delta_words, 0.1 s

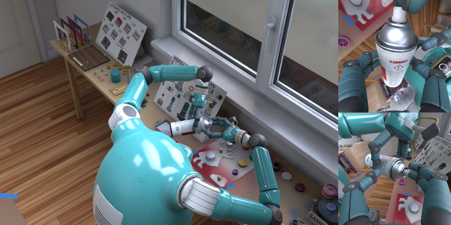R 164 1269 1295, -77 19 62, 64 8 77, 60, tips 0 -39 145, 12 38 146, -12 38 146. L 92 1288 1317, -22 84 -50, 10 -49 -86, 59, tips 0 38 145, 12 -37 147, -12 -38 147. Base. Camera 1562, -1 68 74, 100 1 0

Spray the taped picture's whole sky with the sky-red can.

R right 5 up 3 near 8 tipnear 3 ccw 2 close 15t500500500i500500500m500476496 L right 20 up 5 near 5 tipnear 3 ccw 1 tipright 1 close 15t500465489i500528493m500530493 B500500500
